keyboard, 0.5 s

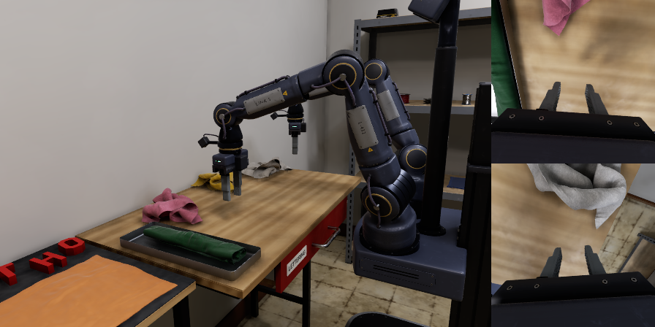R 197 312 1492, 0 100 0, 16 0 99, 40. L -48 326 984, 0 100 0, 54 0 84, 43. Base. Camera 1219, -1 24 97, 100 3 0

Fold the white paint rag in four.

R> a3 f21 w31 q5 x6 L> d19 r22 w86 e8 x3
